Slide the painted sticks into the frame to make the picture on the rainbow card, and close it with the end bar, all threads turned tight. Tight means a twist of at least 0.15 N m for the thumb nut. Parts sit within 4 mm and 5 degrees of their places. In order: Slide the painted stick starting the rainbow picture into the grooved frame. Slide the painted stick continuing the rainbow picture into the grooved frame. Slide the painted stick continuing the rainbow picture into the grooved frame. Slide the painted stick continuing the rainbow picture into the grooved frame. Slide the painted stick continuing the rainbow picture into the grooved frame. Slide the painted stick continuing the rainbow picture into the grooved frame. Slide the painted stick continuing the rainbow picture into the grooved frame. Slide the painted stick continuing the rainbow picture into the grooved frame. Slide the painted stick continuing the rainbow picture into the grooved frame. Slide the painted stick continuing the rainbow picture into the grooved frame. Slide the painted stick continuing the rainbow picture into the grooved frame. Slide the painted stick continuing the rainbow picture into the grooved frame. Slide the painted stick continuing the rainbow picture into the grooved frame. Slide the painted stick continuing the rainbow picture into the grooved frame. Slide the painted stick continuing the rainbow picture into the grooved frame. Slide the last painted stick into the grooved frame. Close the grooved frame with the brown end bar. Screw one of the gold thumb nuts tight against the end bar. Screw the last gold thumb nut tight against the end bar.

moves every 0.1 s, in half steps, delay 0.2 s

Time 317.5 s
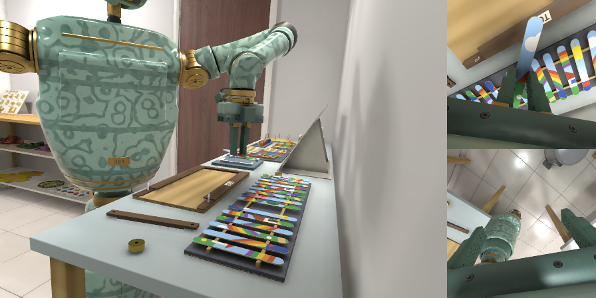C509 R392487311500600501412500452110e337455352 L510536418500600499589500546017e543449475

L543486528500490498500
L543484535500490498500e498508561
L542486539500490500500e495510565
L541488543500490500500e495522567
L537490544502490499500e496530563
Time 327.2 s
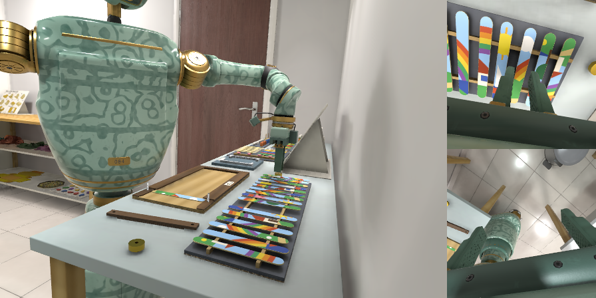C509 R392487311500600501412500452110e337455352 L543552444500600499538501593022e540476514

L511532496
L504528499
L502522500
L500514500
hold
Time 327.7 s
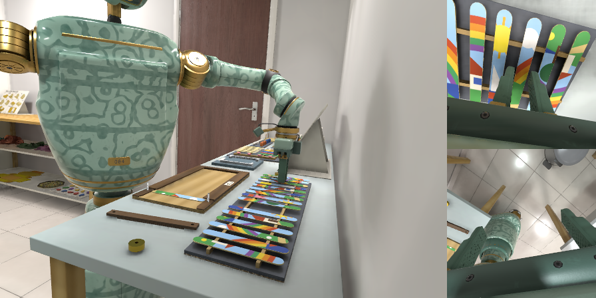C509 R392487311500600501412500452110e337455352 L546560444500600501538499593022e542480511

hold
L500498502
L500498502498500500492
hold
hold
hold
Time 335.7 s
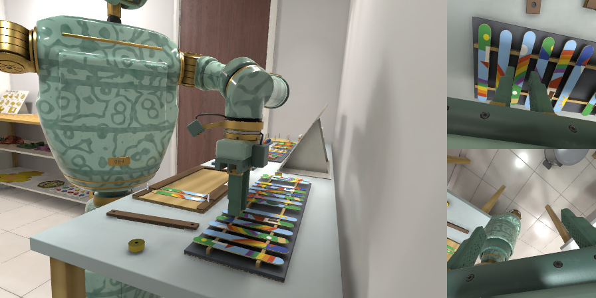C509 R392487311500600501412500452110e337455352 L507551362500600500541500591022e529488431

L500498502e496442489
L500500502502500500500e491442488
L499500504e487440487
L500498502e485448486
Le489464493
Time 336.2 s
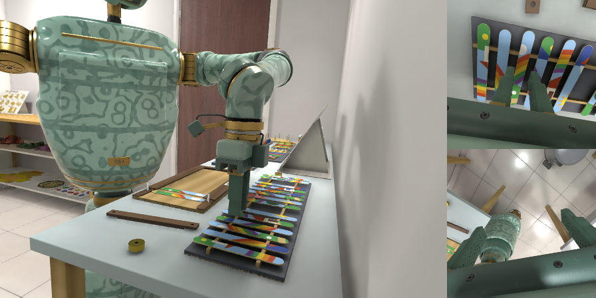C509 R392487311500600501412500452110e337455352 L507551362500600500541500591022e528473428

hold
hold
L512512494
L523522491
L523530491498498500500
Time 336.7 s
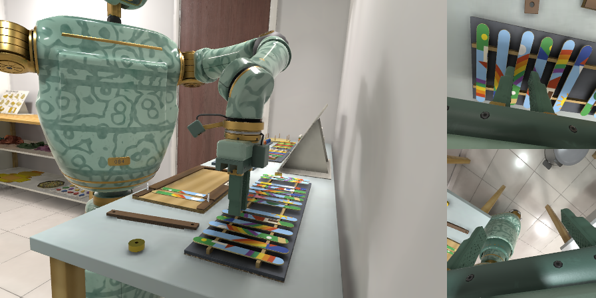C509 R392487311500600501412500452110e337455352 L507551362500600500541500591022e526469427

L516530493
L507528497
L500522500
L500514500
hold
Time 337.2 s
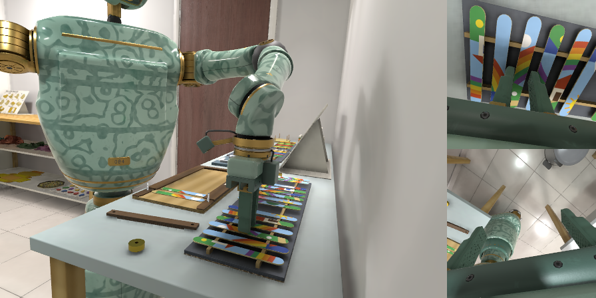C509 R392487311500600501412500452110e337455352 L512559360500600500540500591022e526475426

hold
hold
L500498502500500500492
hold
hold
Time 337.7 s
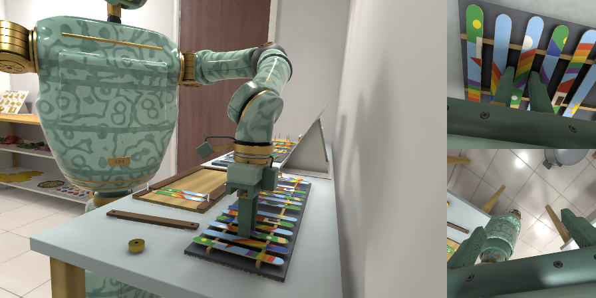C509 R392487311500600501412500452110e337455352 L512560360500600500540500591017e525476425

hold
L498486501500514500495
L497462503500538498500
L489446512500564498500
L475448527500586500500
L466464541502598500500
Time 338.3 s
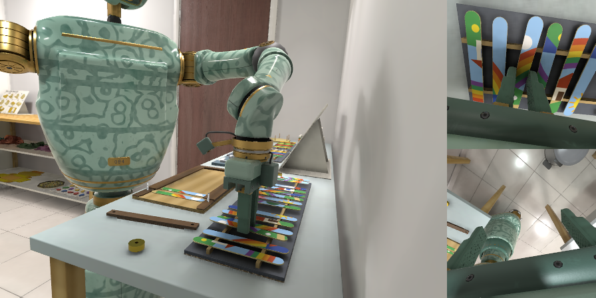C509 R392487311500600501412500452110e337455352 L511555361501600499556500583017e527473427

L458478548502602500500e521492525
L455490551502604500500e519496525
L453494551502604500500e517506523
L453496553502604500500e516512520
L453498553502604500500
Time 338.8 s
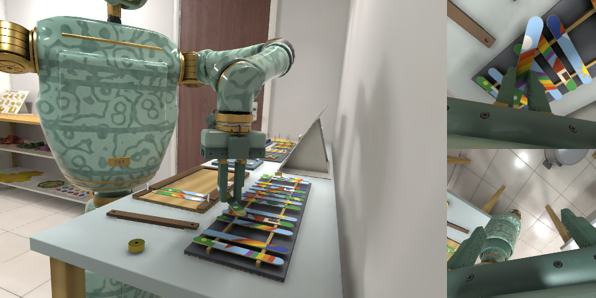C509 R392487311500600501412500452110e337455352 L501548372501600499600499507017e533471434

L453498551502604500500
L453496551502602500500
L453496553501602502500
L453496551500604502500
L456498549500602500500
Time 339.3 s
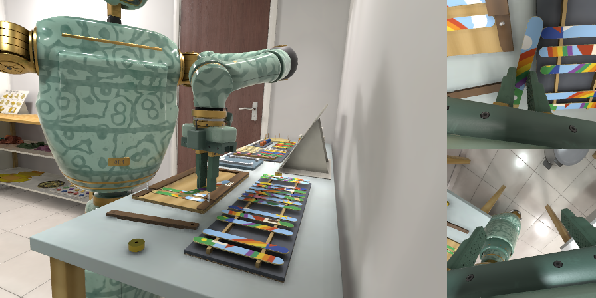C509 R392487311500600501412500452110e337455352 L490548384501600500571499430017e535474437

L456498549500598500500
L458498546502590500500
L464498541502580500500
L475498529500558500500
L489498514500528500500
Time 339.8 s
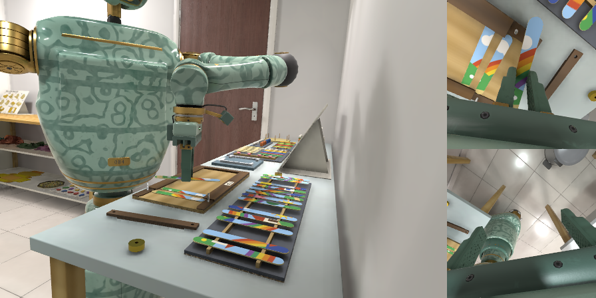C509 R392487311500600501412500452110e337455352 L478547397500600500482500402017e536479438

hold
hold
hold
hold
L486512499
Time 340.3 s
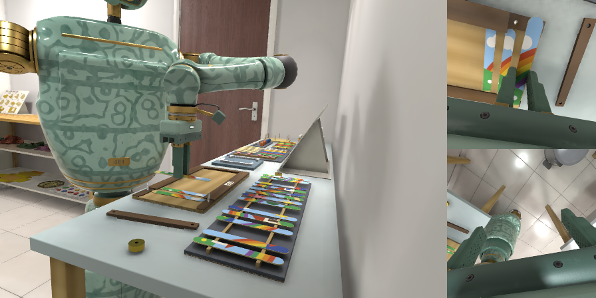C509 R392487311500600501412500452110e337455352 L475547400500600500463500407017e536480438

L472526496
L466540494498500500500
L466548494
L476546496
L488540497
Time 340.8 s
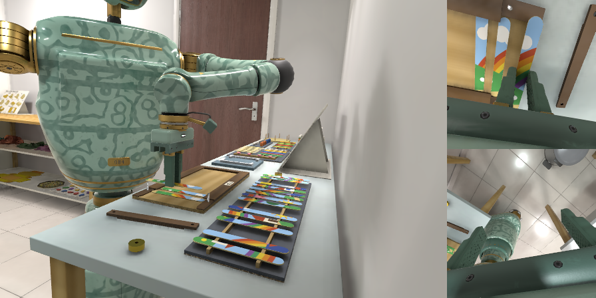C509 R392487311500600501412500452110e337455352 L470553399501600500464500407017e533483434

L496532499
L500526502
L500514502
hold
hold
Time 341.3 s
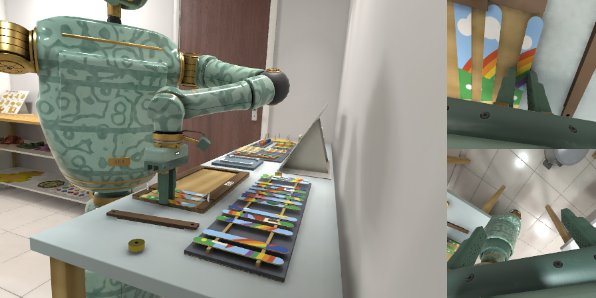C509 R392487311500600501412500452110e337455352 L468563398501600499464500407017e530491432

L500502500500500502510
L500502500498500501504
L500502502498500500500
hold
L501502504
L506500512
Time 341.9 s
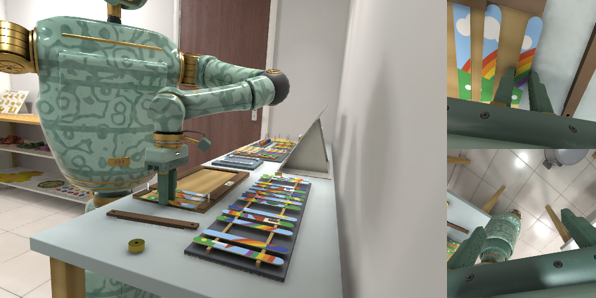C509 R392487311500600501412500452110e337455352 L468563398501600499464499407021e530491432

L511498525
L516498539
L515498542
L514498538
L512500529
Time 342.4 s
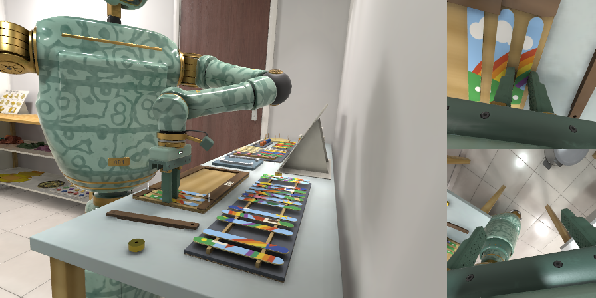C509 R392487311500600501412500452110e337455352 L470562404500600498464499407021e533491437

L508500520
L506486510
L507460504
L528446502
L565452505
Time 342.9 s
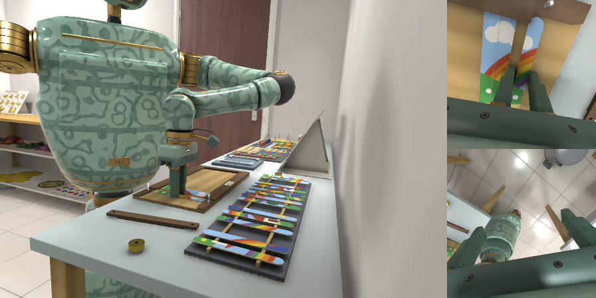C509 R392487311500600501412500452110e337455352 L473560409500600498464499407021e536488441

L598468504502502500500
L618484505
L624494504
L626498505
L626498507
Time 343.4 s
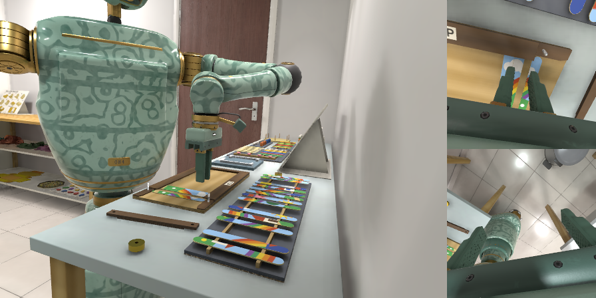C509 R392487311500600501412500452110e337455352 L495551410500600499463499407021e546482463

L622498506
L608498505
L588498502
L569498502
L557498503
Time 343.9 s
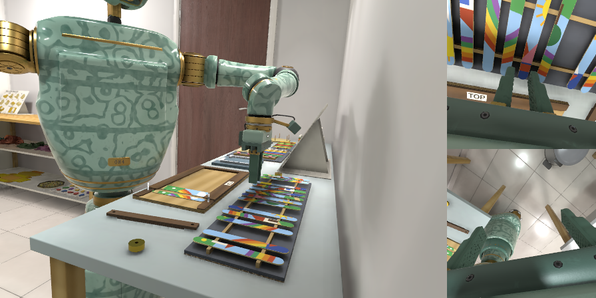C509 R392487311500600501412500452110e337455352 L523551412500600500463499407021e548481478

L538498503
L516500500
hold
hold
L500498502
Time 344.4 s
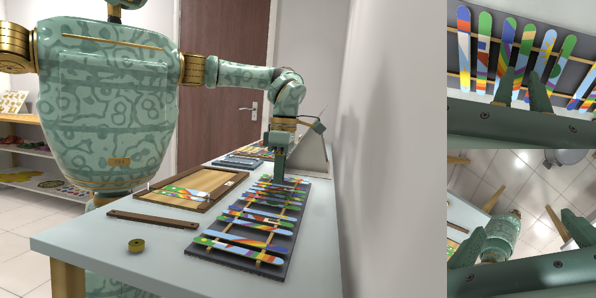C509 R392487311500600501412500452110e337455352 L536551412500600500463500407021e548481482

L497506503
L490520506
L486532505
L489532504
L495528503500502498500
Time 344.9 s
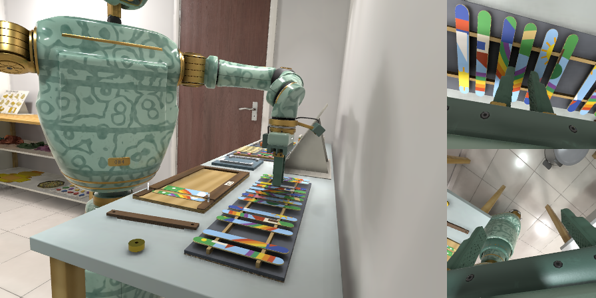C509 R392487311500600501412500452110e337455352 L535554413500600500463500407021e548483482

L497526503
L498518501500500500500
L500508500
hold
hold
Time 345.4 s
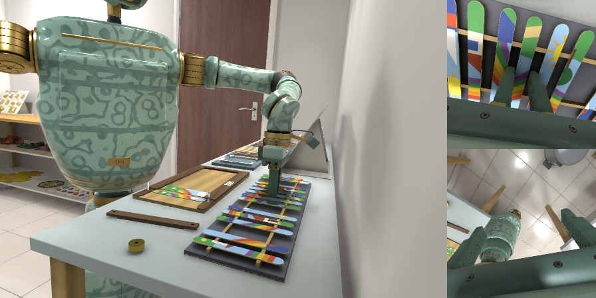C509 R392487311500600501412500452110e337455352 L534560413501600500462501407021e548485481

hold
L500500502500500500493
hold
hold
hold
L496484499500488500500
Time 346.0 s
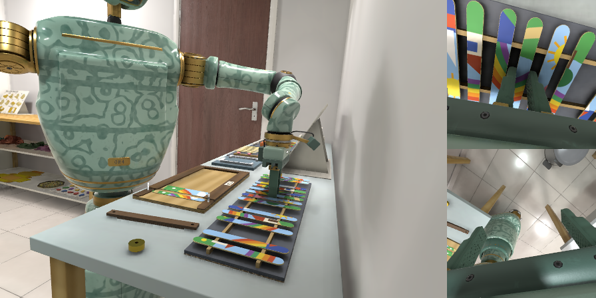C509 R392487311500600501412500452110e337455352 L534561413501600500462500407017e548485481

L494456501500466500495
L476442498500438500500
L446448495500412500500e502470484
L422464492502396500500
L412482490502390500500
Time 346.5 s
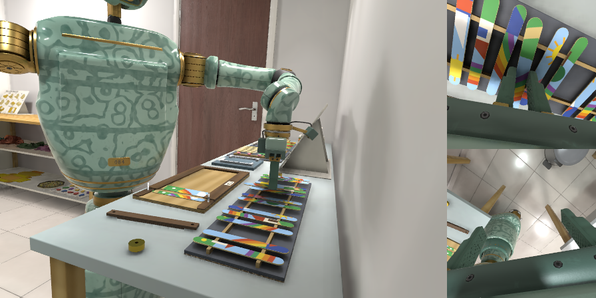C509 R392487311500600501412500452110e337455352 L530552413501600500493500400017e548480480

L408494491500388500500
L407496493500388500500
L407496493500390502500
L408496491500390502500
L408496491500388502500
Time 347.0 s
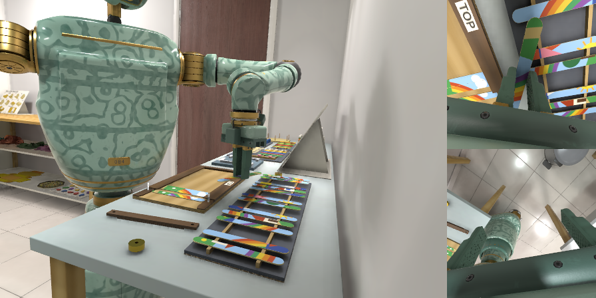C509 R392487311500600501412500452110e337455352 L507548410501600500580499440017e547477466

L408496491500388500500
L408496491500388500500
L408496491500388500500
L412496492500392502500
L420496491500402502500
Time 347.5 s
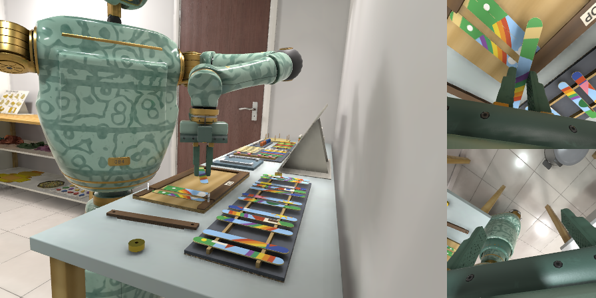C509 R392487311500600501412500452110e337455352 L483548407501600500594499534017e538470443

L430496492500414500500
L440498494500426500500
L458498496498448500500
L482498500498476501500
L496498501500494502500
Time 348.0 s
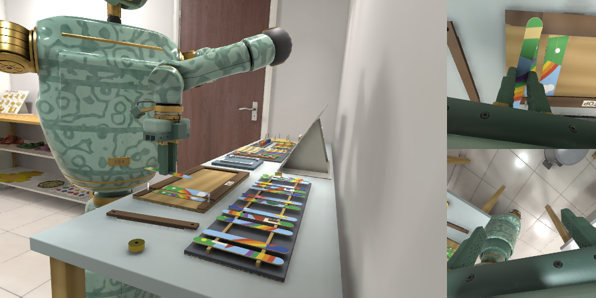C509 R392487311500600501412500452110e337455352 L463547405501600501542499591017e525464427

hold
L500500500
L505506495
L516516485
L522530476498500500500
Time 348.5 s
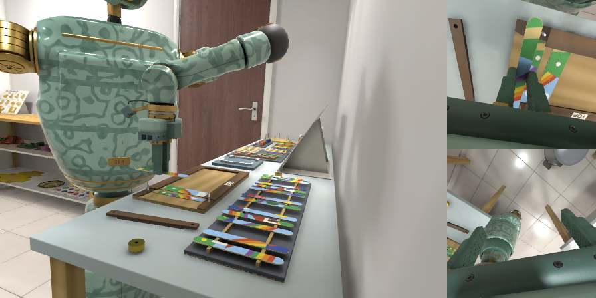C509 R392487311500600501412500452110e337455352 L462547405500600500537500593017e526465427

L525544471
L522550476
L513544487
L505536495498500501500
L500530498
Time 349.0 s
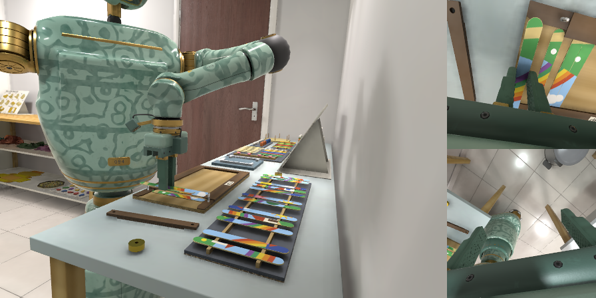C509 R392487311500600501412500452110e337455352 L467556399500600500537500593017e527471427

L500520500
hold
L500502502
hold
hold
L500502502500500500510
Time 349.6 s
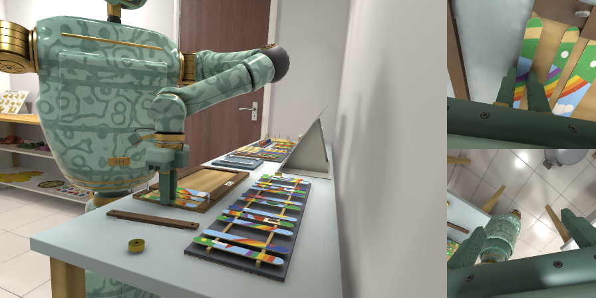C509 R392487311500600501412500452110e337455352 L468562398500600499537501593017e527476427

L500502502500500500505
hold
hold
L501500504
L503498513
L508498527
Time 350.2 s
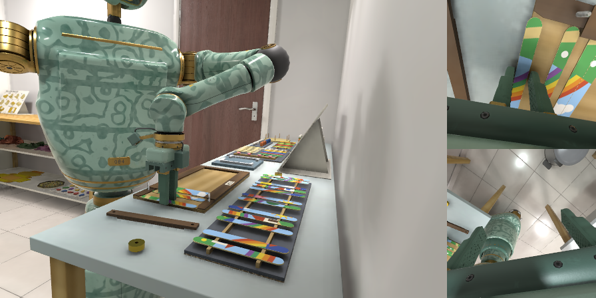C509 R392487311500600501412500452110e337455352 L468562398500600499537501593022e527476427

L512498536
L515498541
L514498538
L512498529
L508500520
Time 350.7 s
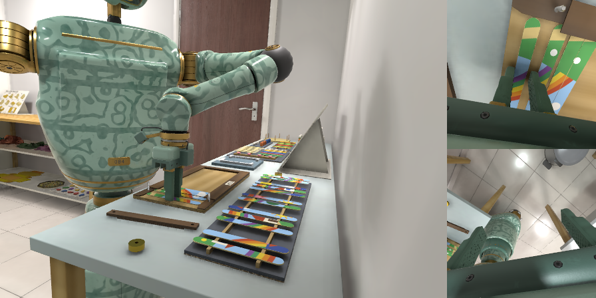C509 R392487311500600501412500452110e337455352 L471562406500600499537501593022e532476433

L506486512
L506460508
L525446518
L554452539
L581468556500498500500
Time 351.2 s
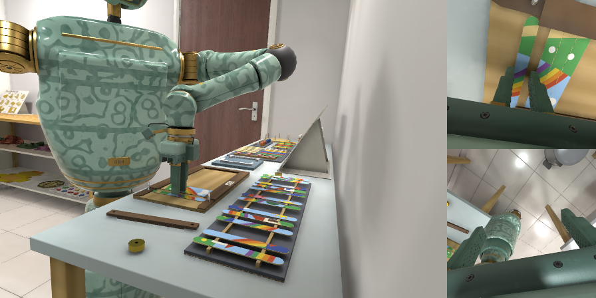C509 R392487311500600501412500452110e337455352 L473557410500600499537501593022e535471438

L596486566
L603496569
L605498570e529530675
L605498570e509540681
L606500572
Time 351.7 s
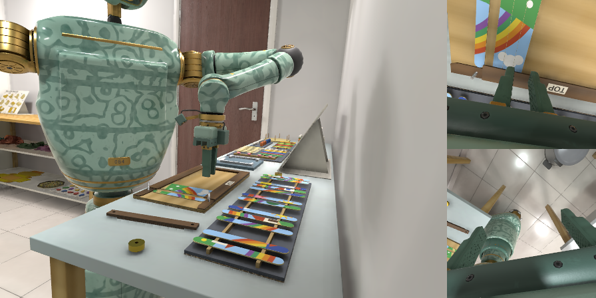C509 R392487311500600501412500452110e337455352 L497551425500600498536502593022e548471476

L608500573
L609500571
L607500568
L605500568
L595500561e455526570
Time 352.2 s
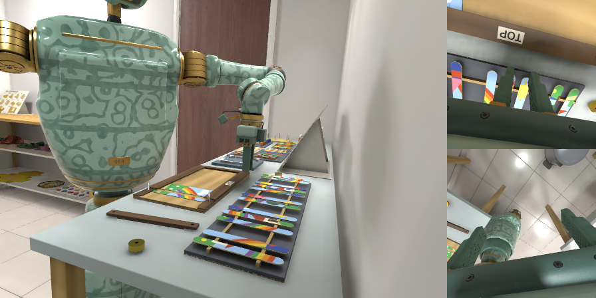C509 R392487311500600501412500452110e337455352 L524551444500600499536501593022e539480516

L576500551
L560500541
L550500534
L534500522
L516500510
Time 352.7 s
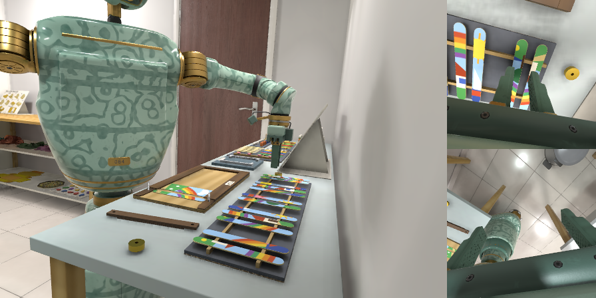C509 R392487311500600501412500452110e337455352 L545551458500600499536501593022e531484528

hold
hold
hold
L513512499502498500500
L523524497
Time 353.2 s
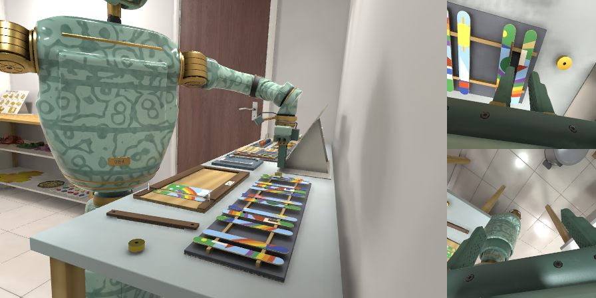C509 R392487311500600501412500452110e337455352 L548551460500600500536500593022e531484529

L521530497
L515530499500500498500
L506528501
L502524500
L500514500
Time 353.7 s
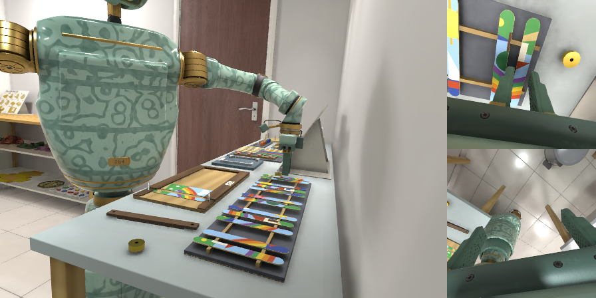C509 R392487311500600501412500452110e337455352 L552558459500600501535499594022e533483526

L500504500
hold
hold
L500500502500500500492
hold
hold
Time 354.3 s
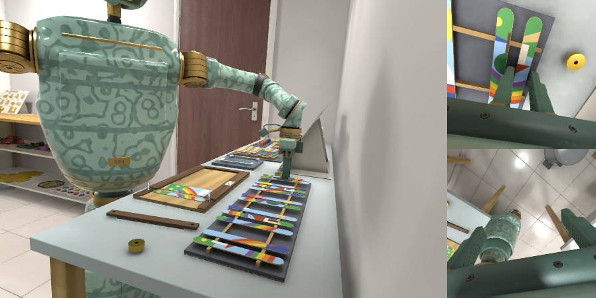C509 R392487311500600501412500452110e337455352 L552560459501600501535499594017e534483525

hold
L498484500500500500495
L495460497
L475444486
L444448468
L415462451
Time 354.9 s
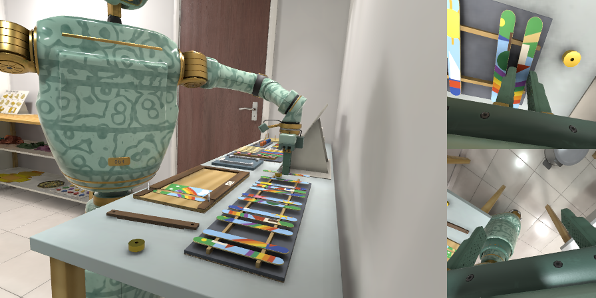C509 R392487311500600501412500452110e337455352 L552555458501600501535499594017e533483526

L399482441
L391494438
L388496435
L388496435e547476388
L387498437e539470367
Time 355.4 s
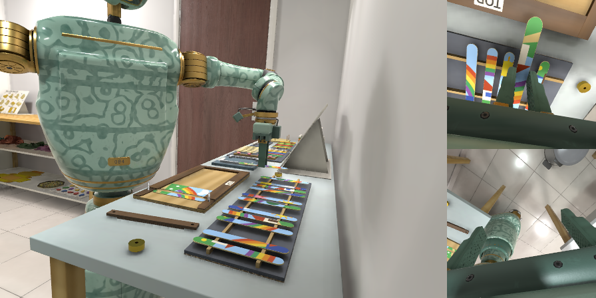C509 R392487311500600501412500452110e337455352 L528548444501600501535498594017e539479516

L389496437500502502500e529468351
L388498435
L388498435
L388496435
L390496435
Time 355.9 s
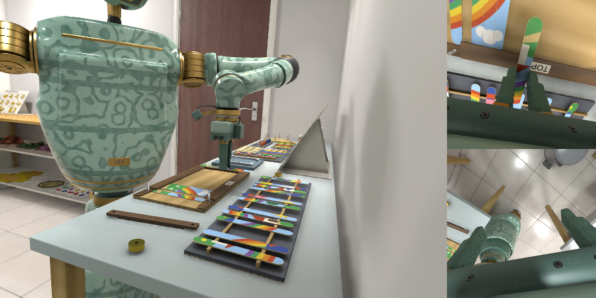C509 R392487311500600501412500452110e337455352 L499548427501600501536499593017e548472480

L394496436
L405498443
L423498453
L439498463
L452498470
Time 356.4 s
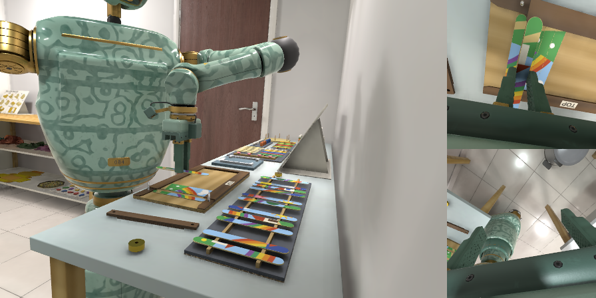C509 R392487311500600501412500452110e337455352 L472547411501600501536499593017e536468440

L466498480
L484500488
L497500497
hold
hold
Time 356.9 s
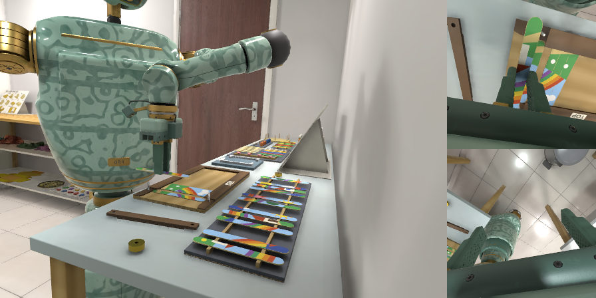C509 R392487311500600501412500452110e337455352 L463547406500600500536500593017e527467428

hold
L509510490
L520522478498502500500
L525538471
L523546471498500500500
L518546477
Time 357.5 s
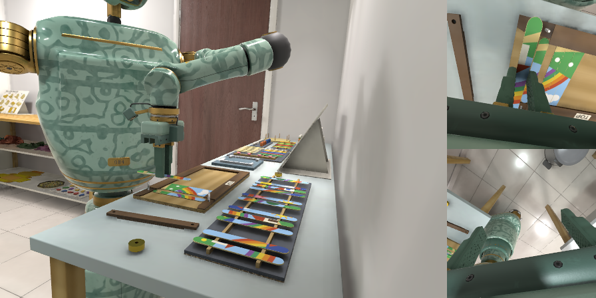C509 R392487311500600501412500452110e337455352 L465550403500600500537500593017e528471429

L509540488
L503532497498500500500
L500526500
L500514502
hold
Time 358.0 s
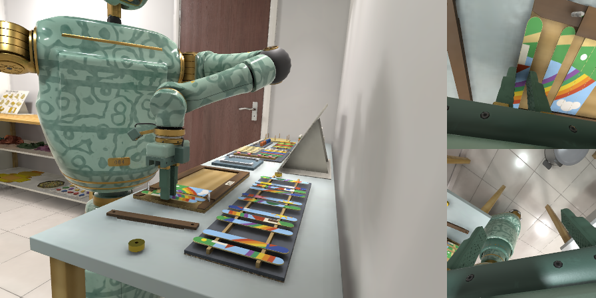C509 R392487311500600501412500452110e337455352 L468560399500600499537501593017e528478429

hold
hold
L500498500500500500510
L500500500500500500504
L500500502
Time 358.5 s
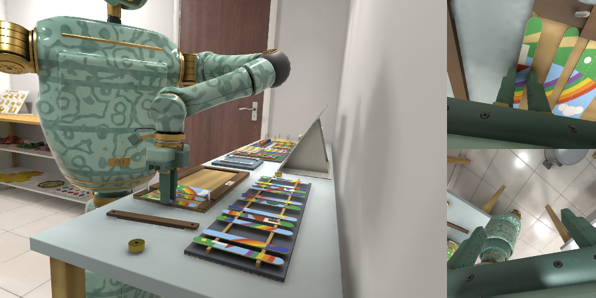C509 R392487311500600501412500452110e337455352 L468562399500600499537501593018e528479429

L502498509
L506498518
L512498529
L513500540
L515500541e522506530
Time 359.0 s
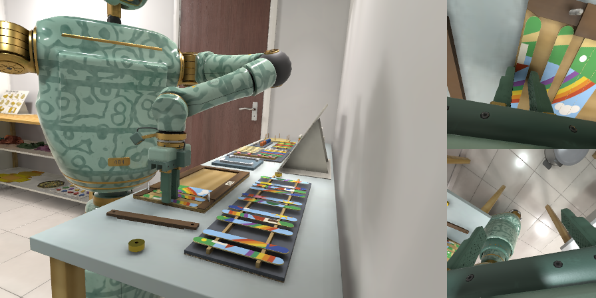C509 R392487311500600501412500452110e337455352 L469562401500600499537501593021e529479430

L512500536
L509498525
L505494514
L505472503
L514450493
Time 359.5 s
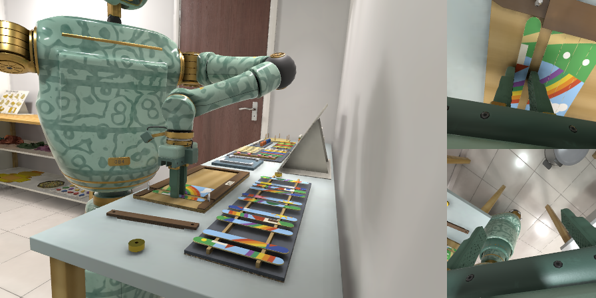C509 R392487311500600501412500452110e337455352 L473562409500600499537501593021e534480436

L540448470500502500500
L568460446
L591478429502502500500
L598490422
L601496421
